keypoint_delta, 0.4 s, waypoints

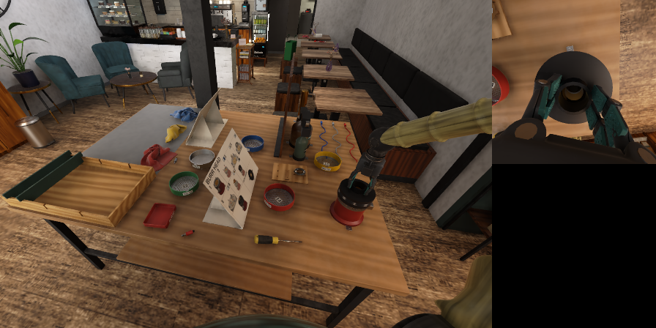R 479 629 605, 0 100 0, 79 0 -61, 55. Base. Head -16 40. Camera 818, 0 64 77, 100 0 0

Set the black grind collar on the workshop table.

R501455499507499495491500507 B500500500 E500500
